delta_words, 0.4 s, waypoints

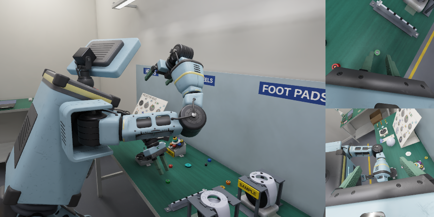R -25 115 1036, -53 61 59, 84 24 49, 110. L 10 517 877, 41 85 -33, -62 0 -79, 34. Base. Camera 578, 0 24 97, 100 -1 0

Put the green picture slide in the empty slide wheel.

R up 1 L right 11 down 3 cw 1 tipright 1 B500500500
